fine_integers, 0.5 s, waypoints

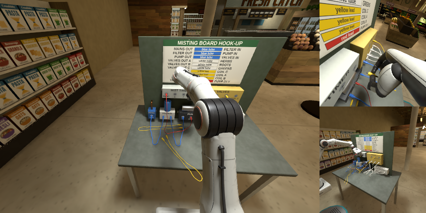R 774 -71 1096, 33 -2 -94, -3 -100 1, 0, tips 24 52 154, 26 77 157, 10 64 89, -15 61 79, -32 60 72. Base. Camera 30 160 1584, 80 3 -59, 4 -100 0
77431,-7109,109626,30839,-361,5193,0,2382,5208,15395,2612,7747,15658,951,6406,8949,-1470,6110,7927,-3173,5976,7214,0,0,0

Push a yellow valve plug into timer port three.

78815,-6981,109649,30861,-264,5439,0,2835,7430,14240,3108,5630,14312,947,6324,8964,-1500,6139,7899,-3038,5894,7246,2,5,0
